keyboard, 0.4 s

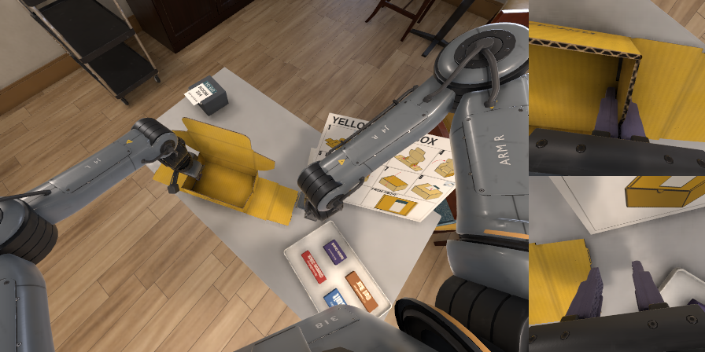R 148 654 148, 6 98 19, 95 0 -31, 40. L -254 692 272, 2 100 6, -93 0 36, 7. Base. Head -20 69. Camera 1507, 0 93 36, 100 0 0

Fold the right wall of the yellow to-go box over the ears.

R> a8 f34 L> x6
